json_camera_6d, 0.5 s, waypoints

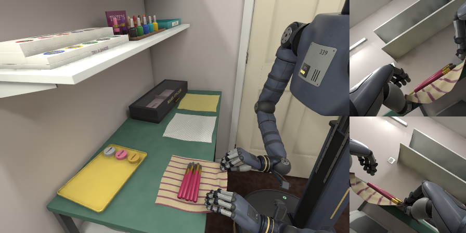R 191 200 722, -87 41 26, -49 -76 -42, 0, tips 15 41 125, 21 50 126, 4 48 125, -13 47 122, -28 49 110. L 123 276 592, -81 18 56, 41 86 31, 43, tips 15 -18 124, 21 -76 126, 4 -75 126, -12 -76 121, -27 -78 110. Base. Camera 1021, -6 -86 -50
{"right": {"position": [0.191, 0.200, 0.722], "rotation": [-0.026, 0.497, -0.867, -0.489, -0.763, -0.422], "gripper": 0.000, "thumb": [0.015, 0.041, 0.125], "index": [0.021, 0.050, 0.126], "middle": [0.004, 0.048, 0.125], "ring": [-0.013, 0.047, 0.122], "little": [-0.028, 0.049, 0.110]}, "left": {"position": [0.123, 0.276, 0.592], "rotation": [0.428, -0.478, 0.767, 0.410, 0.859, 0.306], "gripper": 0.043, "thumb": [0.015, -0.018, 0.124], "index": [0.021, -0.076, 0.126], "middle": [0.004, -0.075, 0.126], "ring": [-0.012, -0.076, 0.121], "little": [-0.027, -0.078, 0.110]}, "base": [0.000, 0.000, 0.000]}

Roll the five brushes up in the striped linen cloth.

{"right": {"position": [0.191, 0.200, 0.722], "rotation": [-0.026, 0.497, -0.867, -0.489, -0.763, -0.422], "gripper": 0.000, "thumb": [0.017, 0.063, 0.116], "index": [0.020, 0.038, 0.120], "middle": [0.005, 0.042, 0.122], "ring": [-0.013, 0.047, 0.121], "little": [-0.027, 0.049, 0.110]}, "left": {"position": [0.129, 0.274, 0.599], "rotation": [0.428, -0.474, 0.769, 0.443, 0.852, 0.278], "gripper": 0.043, "thumb": [0.015, -0.018, 0.124], "index": [0.021, -0.076, 0.126], "middle": [0.004, -0.076, 0.125], "ring": [-0.012, -0.076, 0.121], "little": [-0.027, -0.078, 0.110]}, "base": [0.000, 0.000, 0.000]}
